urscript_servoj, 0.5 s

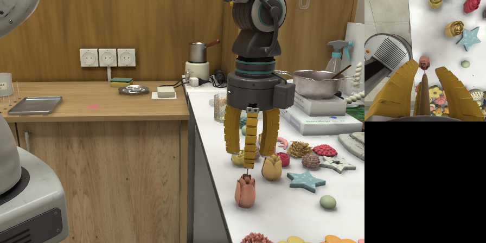R joints 29 38 102 39 90, 438 -213 99, 1 -1 -100, 87 -49 1, 45. Torso joints 431. Camera -61 -494 360, 71 62 -33, 66 -75 1
servoj([0.5129, 0.6589, 1.7827, 0.6888, 1.5738])
rq_move(142)
set_torso([0.431])

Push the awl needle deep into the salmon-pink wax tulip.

servoj([0.5139, 0.6646, 1.7957, 0.6752, 1.5729])
rq_move(145)
